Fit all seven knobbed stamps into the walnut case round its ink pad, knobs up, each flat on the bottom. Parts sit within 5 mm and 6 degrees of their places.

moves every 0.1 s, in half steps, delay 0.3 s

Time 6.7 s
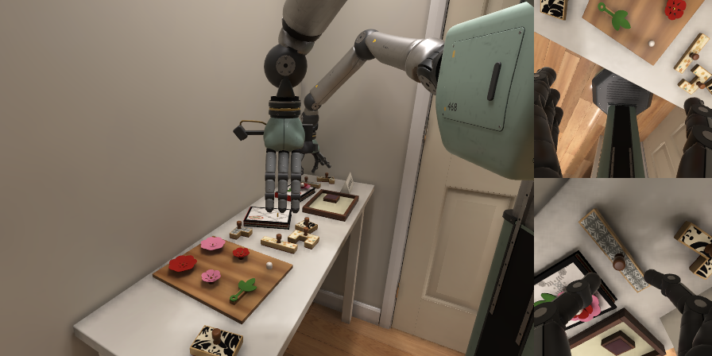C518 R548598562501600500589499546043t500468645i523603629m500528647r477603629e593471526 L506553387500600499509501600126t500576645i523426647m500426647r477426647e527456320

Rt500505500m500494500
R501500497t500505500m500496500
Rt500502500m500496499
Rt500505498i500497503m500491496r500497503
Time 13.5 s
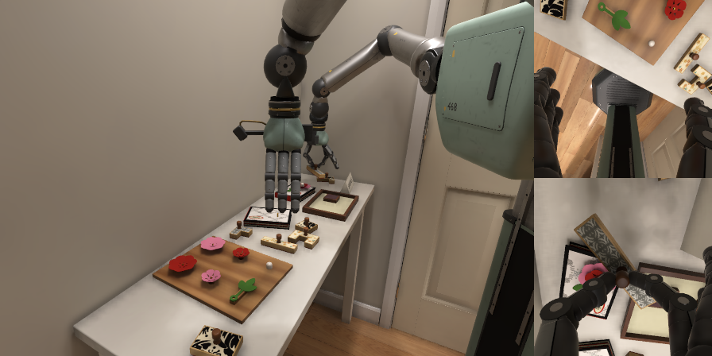C518 R556584545500600501595501470010t500484644i523585642m500512646r477587641e613468528 L506553387500600499509501600126t500576645i523426647m500426647r477426647e527456320

R549498396500556500500i500497501
R547498402499552498500r500497501
R545500407499546498500i500496502
R542508416500536500500i500497502
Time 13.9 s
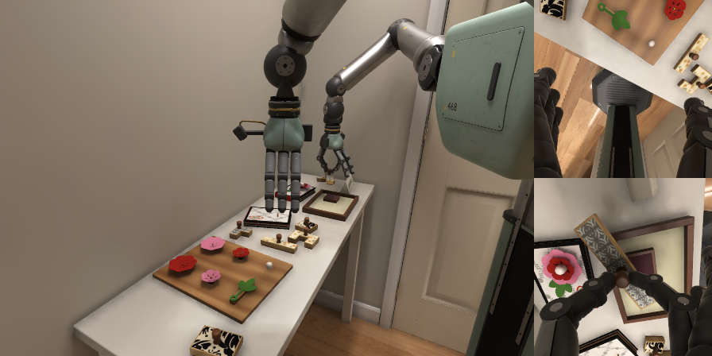C518 R566584524501600501575500434010t500484644i523584643m500512646r477580644e621463527 L506553387500600499509501600126t500576645i523426647m500426647r477426647e527456320

R531528438500522500500
R517546463
R509550484497502499500
R505538496
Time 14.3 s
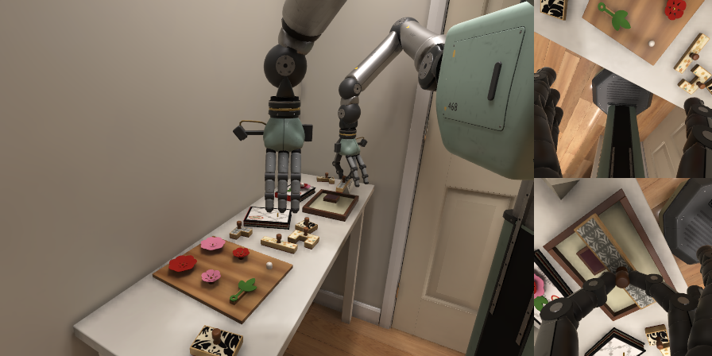C518 R576587504502600501551500414010t500484644i523579645m500512646r477578645e623464527 L506553387500600499509501600126t500576645i523426647m500426647r477426647e527456321

R503520497i500501499
R501504497
hold
Ri500499500
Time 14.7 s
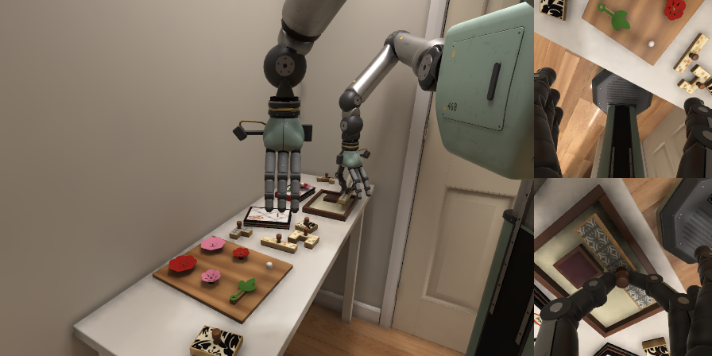C518 R577596502502600500550499413010t500484644i523578645m500512646r477578645e621472530 L506553387500600499509501600126t500576645i523426647m500426647r477426647e527456321

hold
R502498499
hold
hold
R509502501
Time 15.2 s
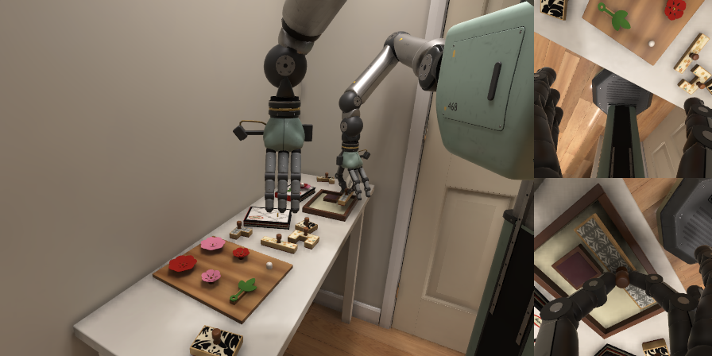C518 R577596502502600500550499413010t500484644i523577645m500512646r477578645e621473530 L506553387500600499509501600126t500576645i523426647m500426647r477426647e527456321

R516506507
R514508507499500498500
R508510503
R504514499
R504516499
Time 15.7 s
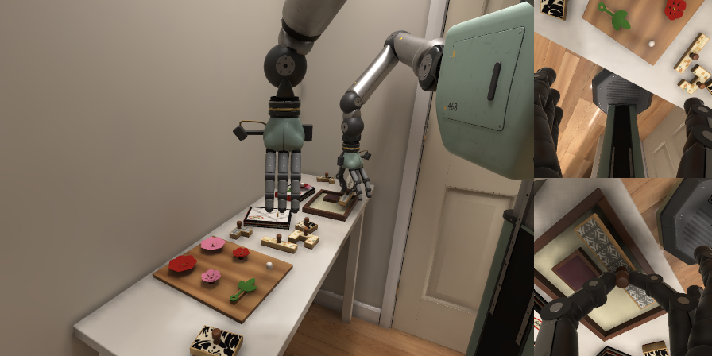C518 R578597503502600500550499413010t500484644i523577645m500512646r477578645e621472529 L506553387500600499509501600126t500576645i523426647m500426647r477426647e527456321

R506516498
R508510499
R506506500
R504502499
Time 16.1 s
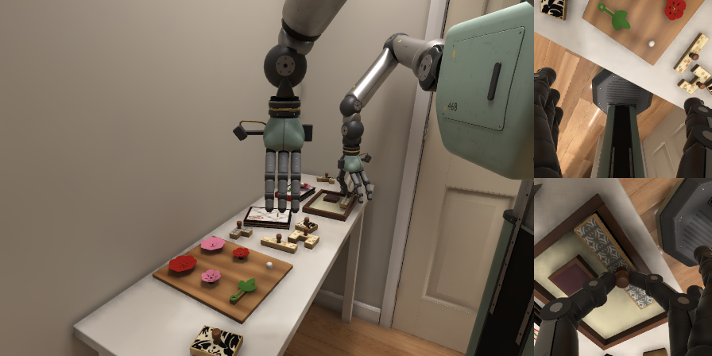C518 R579601504503600499550498413010t500484644i523577645m500512646r477578645e620475530 L506553387500600499509501600126t500576645i523426647m500426647r477426647e527456321

hold
hold
R501498497
hold
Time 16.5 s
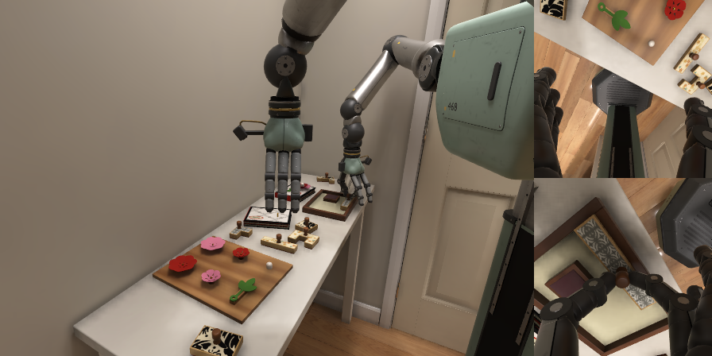C518 R580602504503600499550498413010t500484644i523577645m500512646r477578645e620475530 L506553387500600499509501600126t500576645i523426647m500426647r477426647e527456321

Rt500506498m500491496
R501500497t500502499m500497499
Rt500499500m500501500
hold
Rt500499500m500501500
Rt500499500m500501500
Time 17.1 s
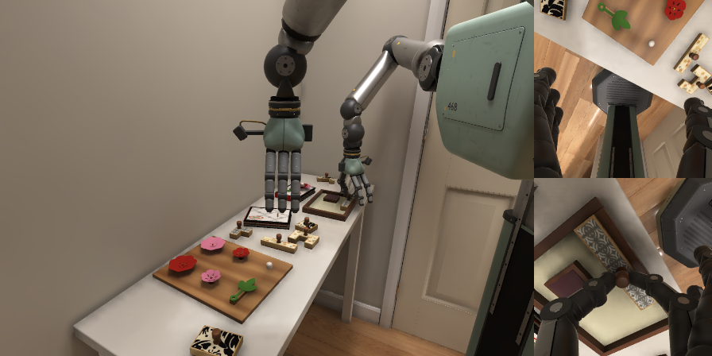C518 R580603504503600499550498413011t500484644i523577645m500513646r477578645e620476531 L506553387500600499509501600126t500576645i523426647m500426647r477426647e527456321

R502492499t500497500m500503500
R502474499500502500500t500492500i500508496m500507500r500508496
R502454499500504500500t500489500i500516491m500511500r500516491
R500444511501518502500t500488500i500517491m500513500r500517490
R500446526501534502500t500489500i500516490m500512500r500515490
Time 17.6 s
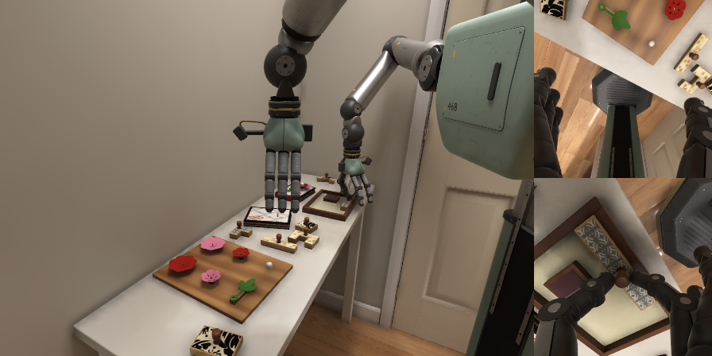C518 R580602504503600499550498413015t500482645i523577645m500515646r477578645e620475530 L506553387500600499509501600126t500576645i523426647m500426647r477426647e527456321

R497464553500550500500t500493500i500511492r500511492
R494484578500564500500
R493498591501578502500i500504496r500504496
R493502600503590501500
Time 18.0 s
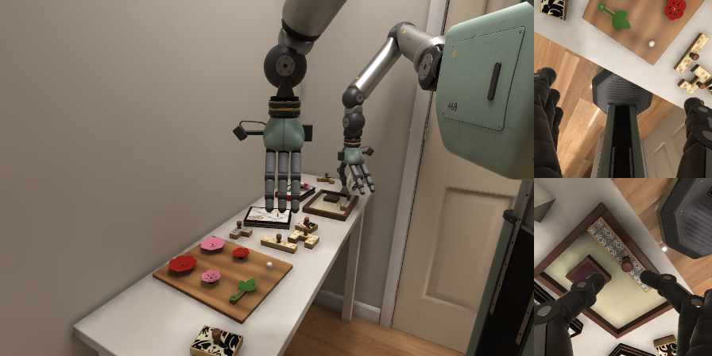C518 R579592507502600499537499407039t500471645i523595635m500527646r477594636e623464527 L506553387500600499509501600126t500576645i523426647m500426647r477426647e527456321

R493502600503594501500i500502498r500501499
R493502595503596501500
R494504593503596501500i500502498
R492504594503596501500i500504496
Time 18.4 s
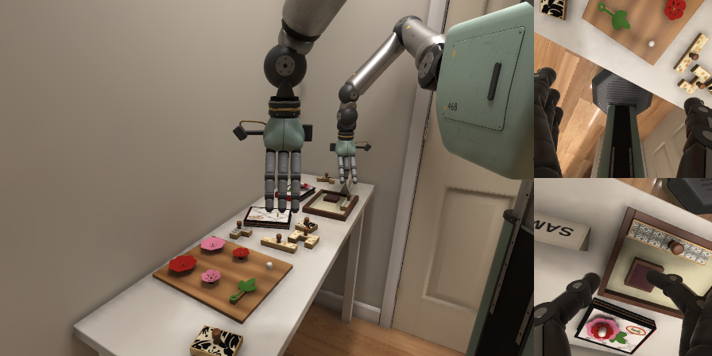C518 R577590528501600498473499404047t500467645i523599632m500532646r477601630e626462526 L506553387500600499509501600126t500576645i523426647m500426647r477426647e527456321

R493502595503592501500
R492502598504590499500i500503498
R493504600504586499500
R492504594502574499500i500504496
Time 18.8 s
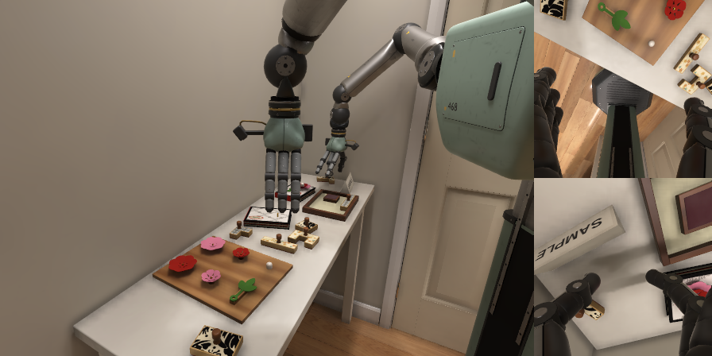C518 R576591547500600499421499438047t500467645i523599633m500532646r477602629e627467528 L506553387500600499509501600126t500576645i523426647m500426647r477426647e527456320

R494502576502554499500i500502498
R498500548502532499500
R501498523502516499500
hold
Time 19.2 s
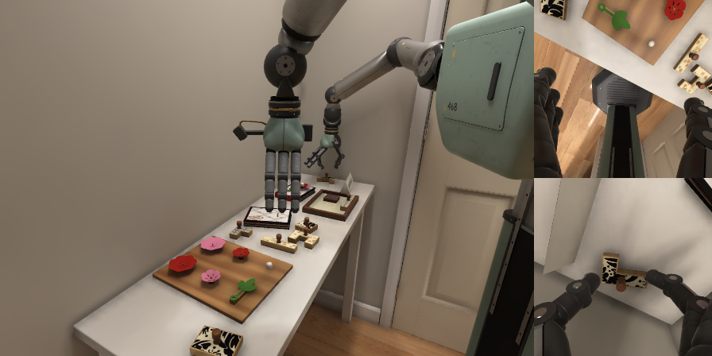C518 R573592571500600499400500502047t500467645i523602630m500532646r477602629e623482531 L506553387499600499509501600126t500576645i523426647m500426647r477426647e527456320

hold
hold
hold
R505512502t500501500m500499500
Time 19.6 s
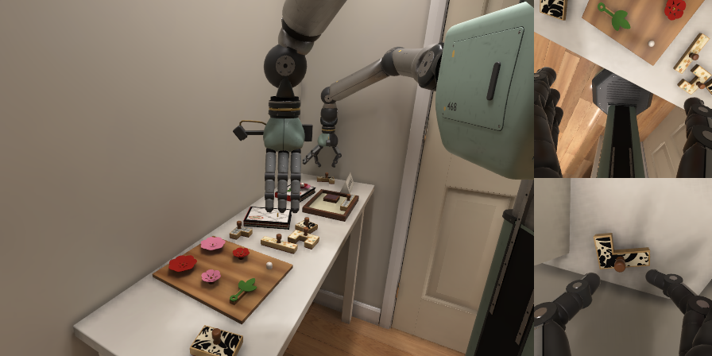C518 R573593576500600500401500513047t500467645i523602629m500532646r477602629e622484532 L506553387500600499509501600126t500576645i523426647m500426647r477426647e527456320

R509528505t500505500m500495500
R509540505t500508500m500492500
R507544506t500511500m500489500
R505536502t500512500m500489500
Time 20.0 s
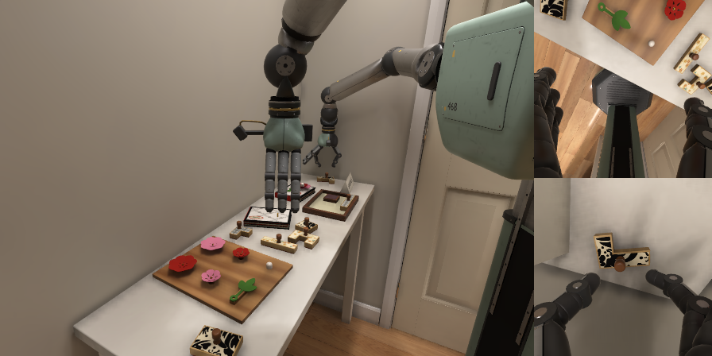C518 R573594577500600500401500512047t500467645i523602629m500531646r477602629e621487532 L506553387500600499509501600126t500576645i523426647m500426647r477426647e527456320

R504524499t500512500m500489500
R503508497t500502499m500497499
R503500497t500506498i500497503m500491497r500497503
Rt500502500i500501500m500499500r500500499
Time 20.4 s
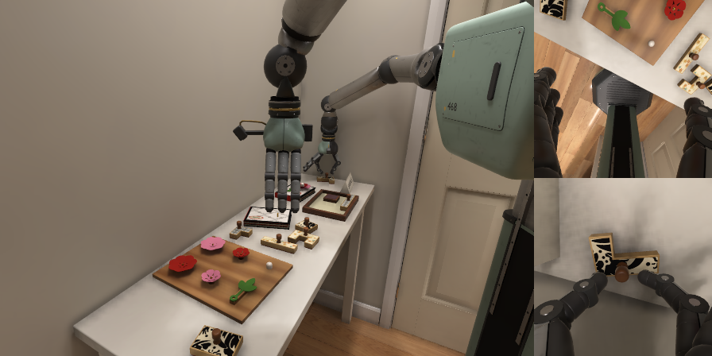C518 R574603578500600500401500512025t500478645i523602629m500520646r477602629e620493533 L506553387500600499509501600126t500576645i523426647m500426647r477426647e527456320

Rt500503501m500498501
Rt500498501i500501499m500503501
Rt500502499i500499500m500496498r500501499
Rt500506497i500496503m500489496r500499501
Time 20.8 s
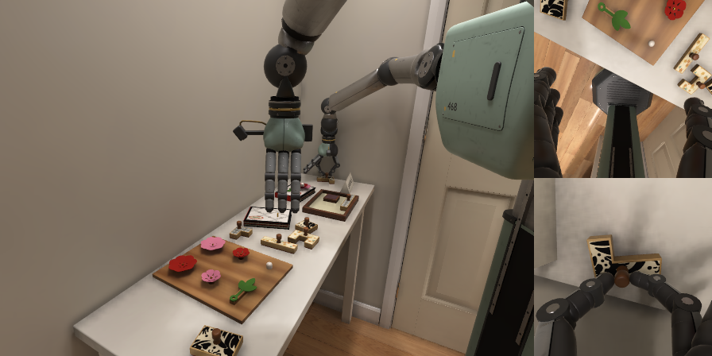C518 R574604578500600500401500512014t500483644i523602630m500514645r477601631e620493532 L506553387500600499509501600126t500576645i523426647m500426647r477426647e527456320

Rt500511496i500494505m500484494r500496503
Ri500494505m500486495r500494504
Ri500495503r500494505
R503494497i500496502r500493504
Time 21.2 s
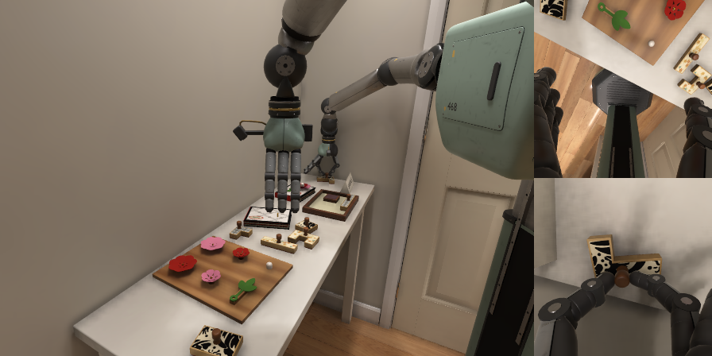C518 R574604578500600500401500512013t500483644i523598633m500513645r477598633e620493532 L506553387500600499509501600126t500576645i523426647m500426647r477426647e527456320

R503474497i500497502r500493504
R501448497501498502500i500494504r500493504
R499420492501490502500i500493504r500493504
R499408481500480500500i500496503r500493504
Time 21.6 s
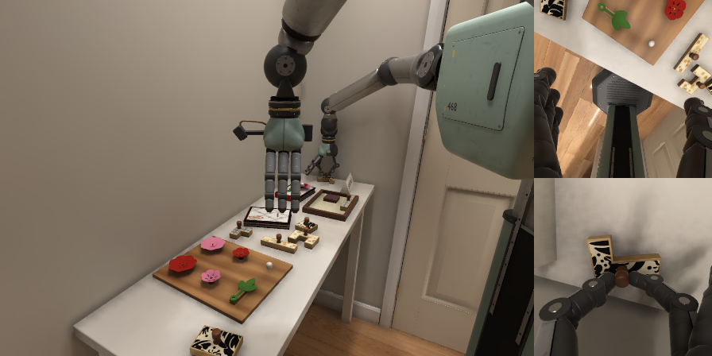C518 R574604578500600500401500512010t500484644i523590639m500512645r477590639e620491532 L506553387500600499509501600126t500576645i523426647m500426647r477426647e527456320

R492422458499468498500
R485450435499458498500i500498501r500496502
R478474414500448500500i500502498
R477488399498438501500
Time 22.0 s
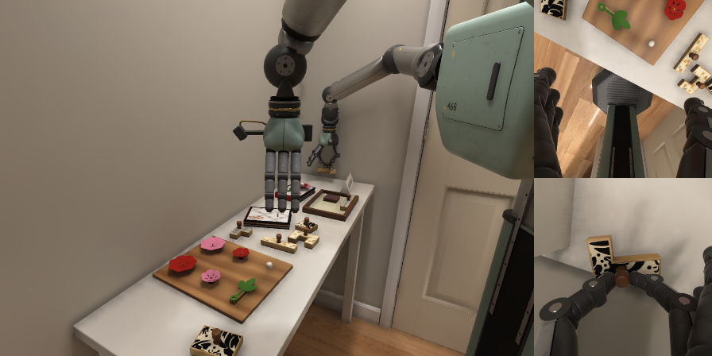C518 R573587575500600501400500501010t500484644i523585642m500512645r477582644e623478531 L506553387500600499509501600126t500576645i523426647m500426647r477426647e527456320

R477496393497434499500i500500499r500498500
R474498392499432498500i500496502
R474498392499434498500i500494503r500499500
R473500395498438501500i500494503
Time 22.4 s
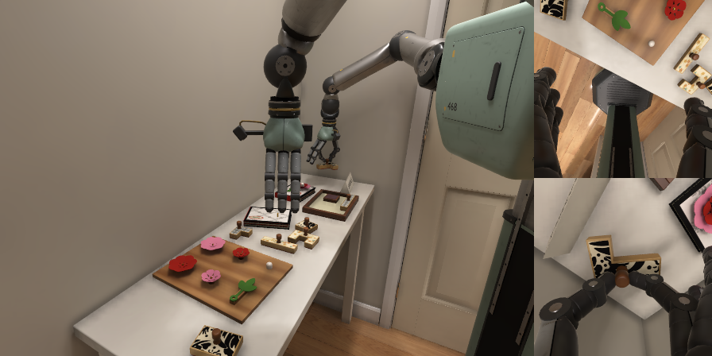C518 R568583556500600501408500461010t500484644i523586641m500512645r477579645e625470529 L506553387500600499509501600126t500576645i523426647m500426647r477426647e527456320

R476506406498450501500
R483518425500462500500
R491542450499476498500
R496562474498488501500
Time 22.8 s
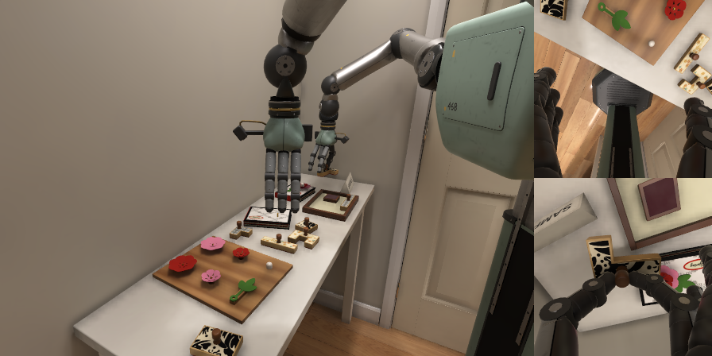C518 R562583534501600501436501423010t500484644i523580644m500512645r477578645e623472529 L506553387500600499509501600126t500576645i523426647m500426647r477426647e527456320

R500560489
R503542497500500500500
R502520499
hold
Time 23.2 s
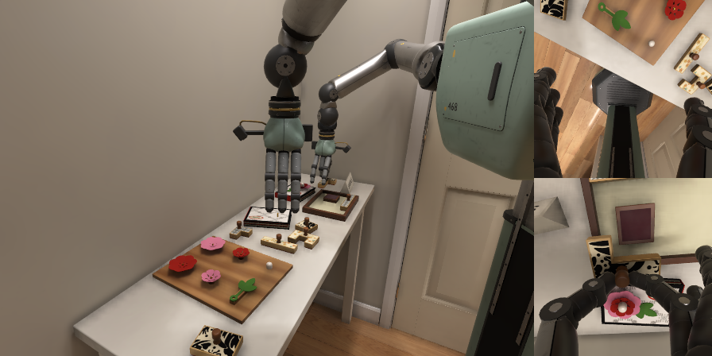C518 R560594525501600500449501414010t500484644i523579645m500512645r477578645e620482532 L506553387500600499509501600126t500576645i523426647m500426647r477426647e527456321

hold
hold
hold
hold
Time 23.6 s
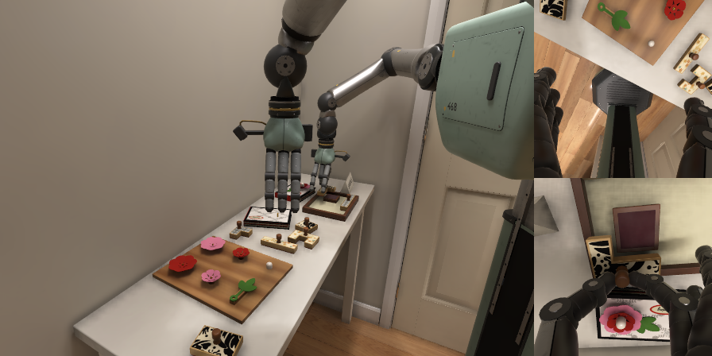C518 R560598525501600500449501414010t500484644i523579645m500512645r477578645e620485532 L506553387500600499509501600126t500576645i523426647m500426647r477426647e527456320

hold
hold
hold
R502498499
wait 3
R503500497498500501500
R502504495496500501500
R501510497
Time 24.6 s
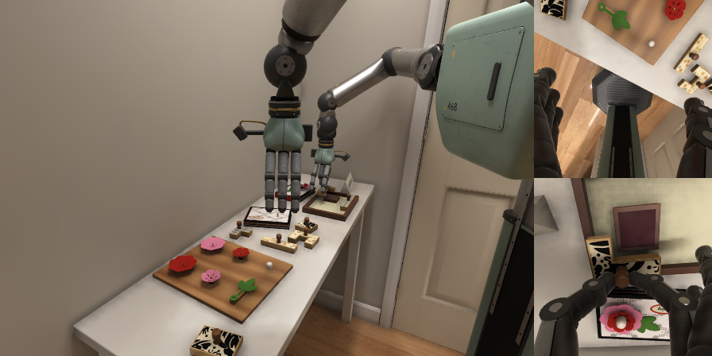C518 R560598525501600501449501414010t500484644i523579645m500512645r477578645e620485532 L506553387500600499509501600126t500576645i523426647m500426647r477426647e527456320

R501516497
R503516497
R504510499
R502506499
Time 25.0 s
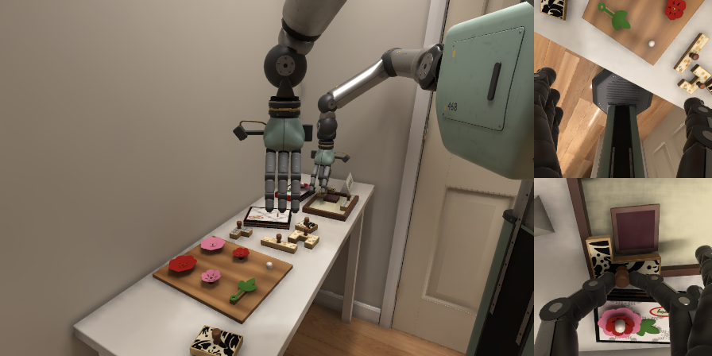C518 R559600525500600499449499414010t500484644i523579645m500512645r477578645e620485532 L506553387500600499509501600126t500576645i523426647m500426647r477426647e527456320

R501502497
hold
hold
R502500499t500504499m500493498 L493504477500490500500
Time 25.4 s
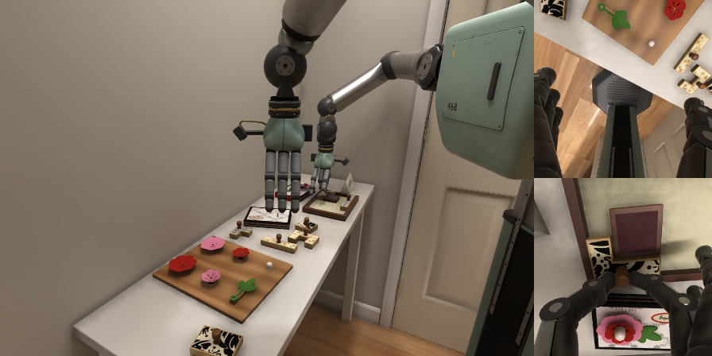C518 R559603525500600499449499414010t500484644i523579645m500512645r477578645e619488532 L506553387500600499509501600126t500576645i523426647m500426647r477426647e527456320

Rt500499500m500499500 L483512451500478500500
Rm500501500 L472518425500462500500
R503500497t500499500 L465524406500446500500
R503498497t500499500m500501500 L460526400502436499500
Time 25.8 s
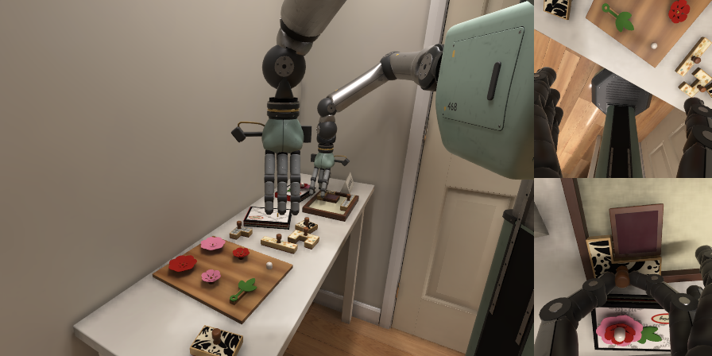C518 R559603525500600499449499414011t500484644i523579645m500513646r477578645e619488532 L504554383499600499501501600126t500576645i523426647m500426647r477426647e527457317

R503492497t500499500m500501500 L460526400502432499500
R502472499t500495500i500502499m500505500r500502499 L462526399500434500500
R502452499t500491500i500512493m500510500r500512494 L465522406498444501500e514520449
R503434492t500488500i500516491m500513500r500517491 L469518422499458503500e512516461
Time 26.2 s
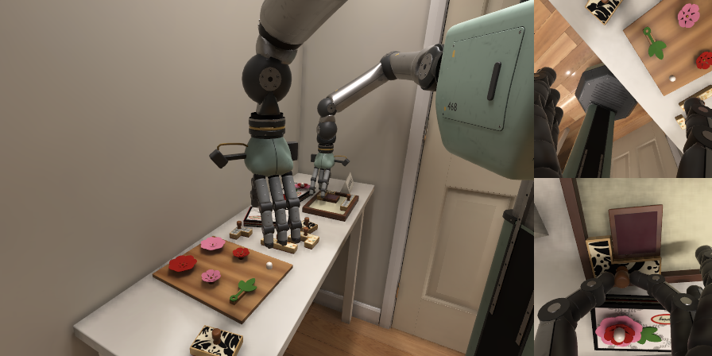C518 R560602524501600499449499414015t500482644i523579645m500514646r477578645e619488532 L496560362500600500457500590126t500576645i523426647m500426647r477426647e529464300

R504430479t500487500i500516490m500514501r500514492 L481512447501474502500e507512475
R508444456i500514490r500513491 L493506471
R512470433501500502500r500510492 L498502490500496500500
R515488412503500501500i500506495
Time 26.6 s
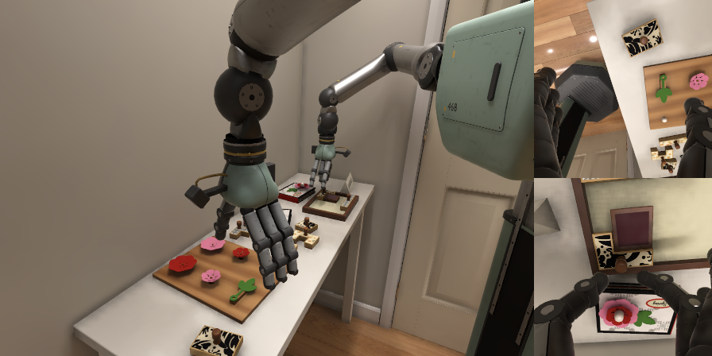C518 R560590523500600499449499414037t500472645i523593637m500526646r477592638e621478531 L489565346500600500431500572126t500576645i523426647m500426647r477426647e532468290

R516496405i500503497
R515498419r500502498
R510498444
R507498469500500500500
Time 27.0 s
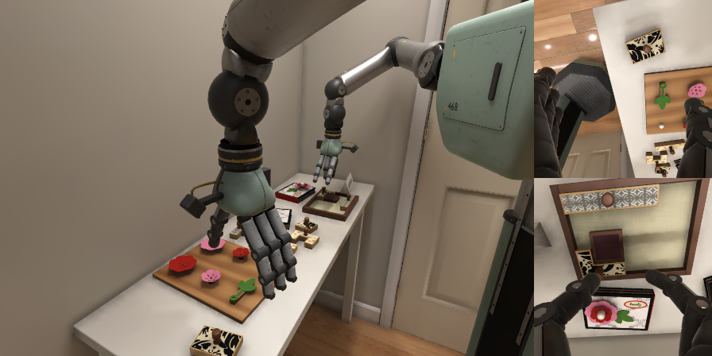C518 R562586505500600500449500414048t500466645i523601630m500532647r477601630e621479531 L489565345500600500429500571126t500576645i523426647m500426647r477426647e532468290

hold
hold
hold
hold
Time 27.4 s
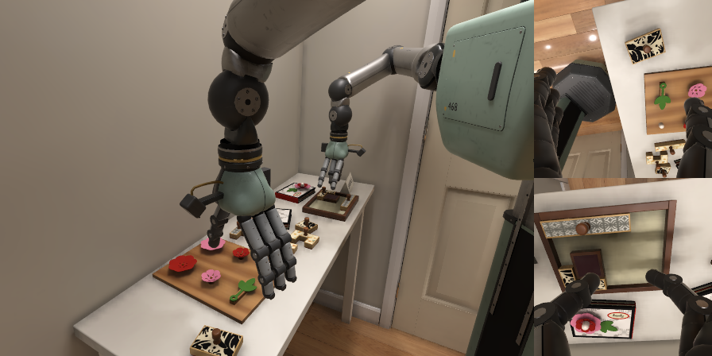C518 R564586498500600501449501414048t500466645i523602629m500532647r477602629e620484532 L489565345500600500429500571126t500576645i523426647m500426647r477426647e532468290

L503498497
hold
L503498497
L503498497
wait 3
R502490499e496488500 L502492499
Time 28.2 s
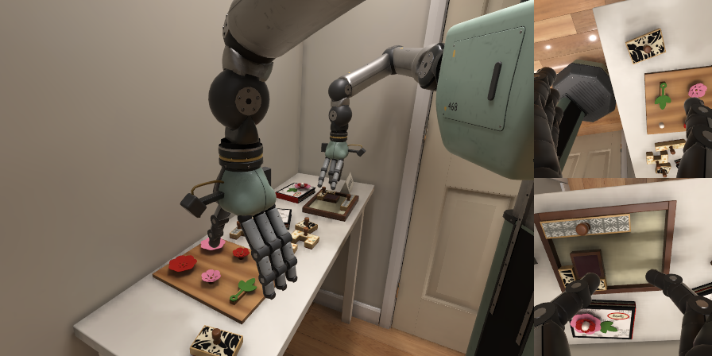C518 R564586498500600500449500414048t500466645i523602629m500532647r477602629e620484532 L489565344500600500429500571126t500576645i523426647m500426647r477426647e532468290

R502478499e497478499 L502480499e498482505
R504466499e500472500 L501466497e499468503
R502456499e500464500 L503456497e499460503
R502448499e500458500 L504448499e499456503
R504450499e502460499 L504450499e499456503
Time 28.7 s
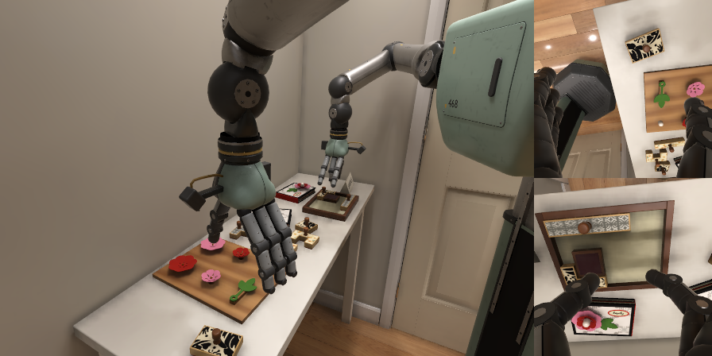C518 R564582498500600500449500414048t500466645i523602629m500532647r477602629e620479532 L489561345500600500429500571126t500576645i523426647m500426647r477426647e532464290

R502456499e500464500 L501456497e499460503
R501462497e498470501 L501462497e497464503
R501460497e500468500 L501462497e497464503
R502464499e501472502 L501466497e497466503
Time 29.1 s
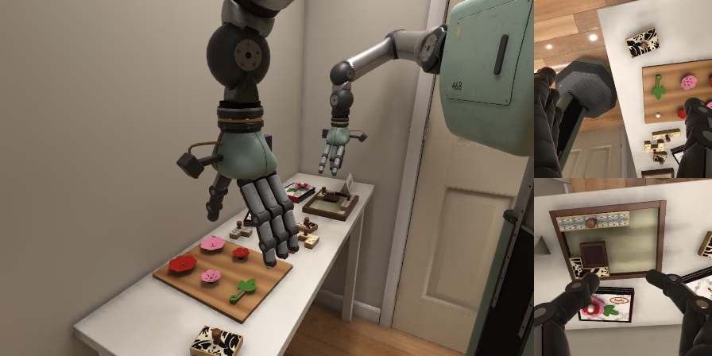C518 R564572498500600500449500414048t500466645i523602629m500532647r477602629e620468531 L489550344500600500429500571126t500576645i523426647m500426647r477426647e532454290

R504462499e501470502 L502462499e497464503
R504460499e499468503 L504460499e497464503
R504458499e498466501 L504458499e497462503
R502456499e498464501 L501458497e497460503
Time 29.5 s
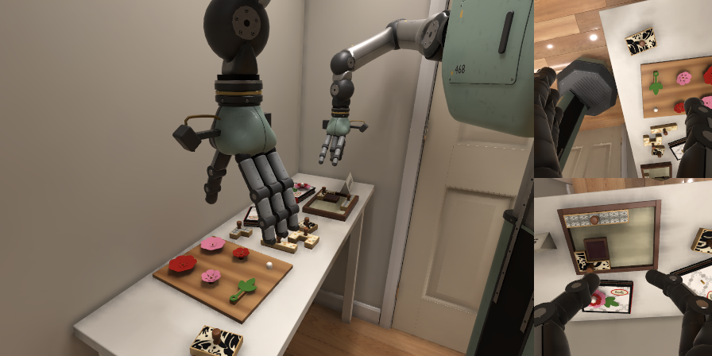C518 R563565498500600500449500414048t500466645i523602629m500532647r477602629e620463531 L489544344500600500429500571126t500576645i523426647m500426647r477426647e532448290

R503458497e498466501 L501458497e497460503
R503458497e500466500 L503460497e497460503
R502464499e499470503 L503464497e497462503
R502472499e499478503 L504474499e495468504
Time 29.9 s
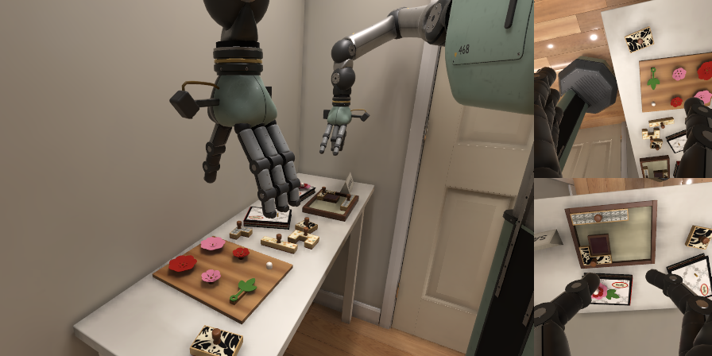C518 R564555498500600500449500414048t500466645i523602629m500532647r477602629e620451531 L489533345500600500429500571126t500576645i523426647m500426647r477426647e532438290

L504488499
hold
L501498497
hold
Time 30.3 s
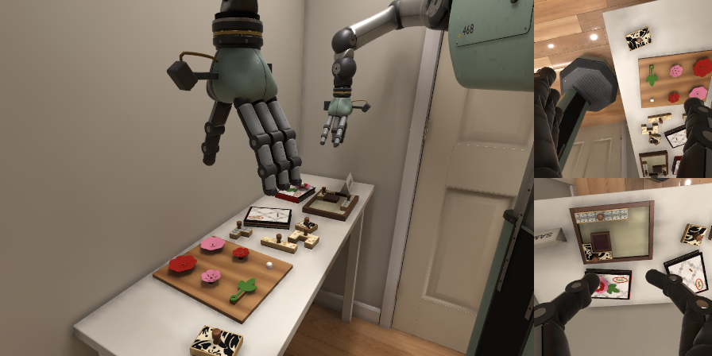C518 R564550498500600500449500414048t500466645i523602629m500532647r477602629e620446532 L489528345500600500429500571126t500576645i523426647m500426647r477426647e532431290

hold
hold
B502505497
B507514492
B512526485
